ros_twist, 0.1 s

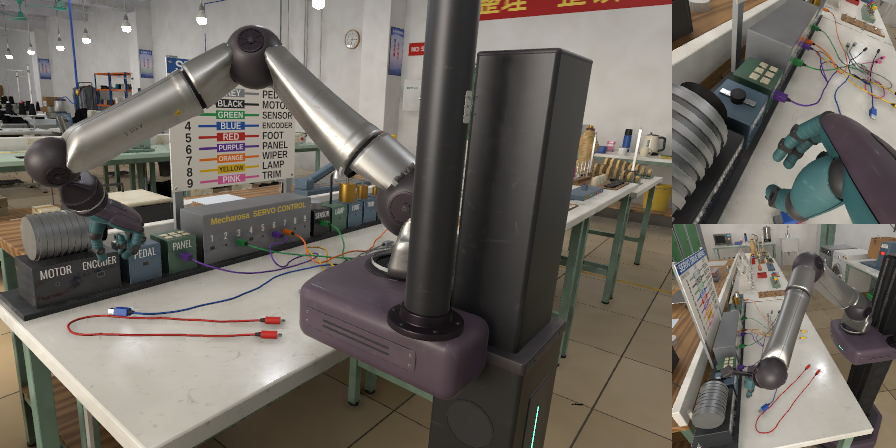R 570 239 112, 34 0 -94, 0 -100 0, 25, tips 15 27 125, 23 67 126, 6 67 126, -10 40 66, -21 39 60. Base. Camera -305 611 403, 63 -74 -25, -75 -66 4

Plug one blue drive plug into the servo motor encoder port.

twist: {linear: {x: -0.076, y: -0.001, z: -0.051}, angular: {x: -0.02, y: 0.16, z: 0.61}}
gripper: {position: 0.025}
thumb: {thumb_x: 0.000, thumb_y: 0.000, thumb_z: 0.000}
index: {index_x: 0.000, index_y: 0.000, index_z: 0.000}
middle: {middle_x: 0.000, middle_y: 0.000, middle_z: 0.000}
ring: {ring_x: 0.000, ring_y: 0.000, ring_z: 0.000}
little: {little_x: 0.000, little_y: 0.000, little_z: 0.000}
cmd_vel: {linear: {x: 0.000, y: 0.000}, angular: {z: 0.00}}
